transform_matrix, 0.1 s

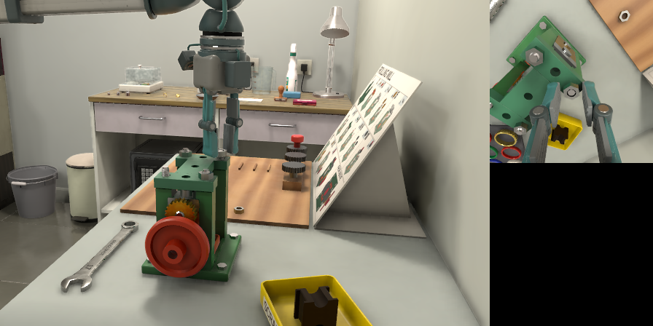R 805 97 167, 0 0 -100, 65 76 0, 25. Base. Camera 931 -569 336, -13 95 -28, 99 14 3
matrix: -0.756 0.655 -0.002 0.805 0.655 0.756 0.001 0.097 0.002 -0.001 -1.000 0.167; gripper: 0.025
base: 0.000 0.000 0.000

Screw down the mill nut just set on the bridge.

gripper: 0.000
